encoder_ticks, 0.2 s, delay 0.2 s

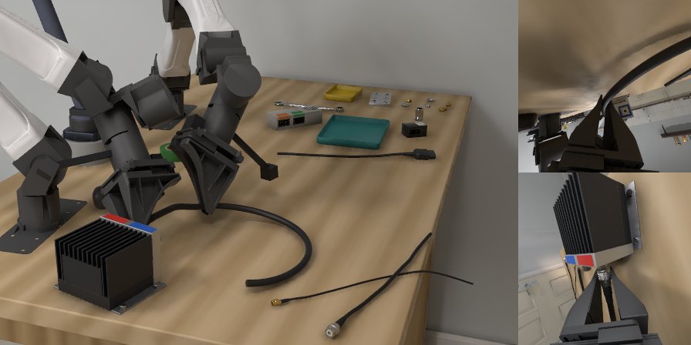R joints 19 -39 163 29 130 -55, 249 -380 50, 54 -49 -68, -67 24 -70, 19. L joints 59 47 68 29 58 -68, 315 -234 31, -20 -70 -69, 72 -58 38, 9. Camera 636 -1279 510, -21 91 -36, 97 23 1
2262,1609,3899,2374,3524,1423,19,2720,2587,2817,2379,2706,1273,9

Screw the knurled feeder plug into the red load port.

2265,1600,3906,2369,3525,1423,36,2720,2587,2817,2379,2706,1273,5
